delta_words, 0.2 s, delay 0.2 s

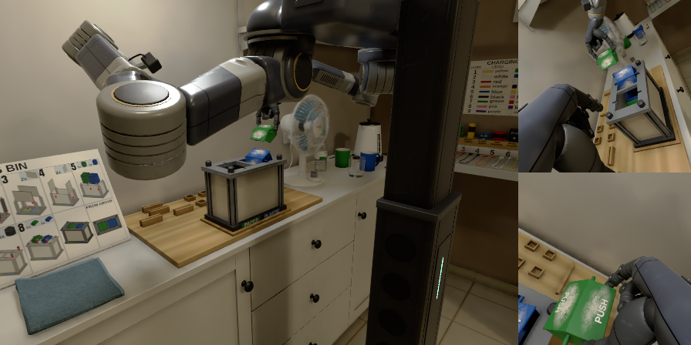R 26 146 1130, -9 99 -7, -66 -1 75, 46, tips 15 4 125, 16 88 125, 6 44 67, -9 40 59, -20 39 54. L -200 94 730, 14 95 27, -43 31 -85, 63, tips 15 7 124, 16 -100 126, 7 -43 74, -10 -40 66, -22 -39 60. Base. Camera 449, -1 27 96, 100 2 0

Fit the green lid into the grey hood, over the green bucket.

R left 49 up 8 near 81 tipaway 6 ccw 2 tipright 7 close 15t501529497i501471496m500500500r500500500l501500500 L left 1 tipaway 0 close 1t500500500i500501500m500500499r500500500l501500499 B500500500
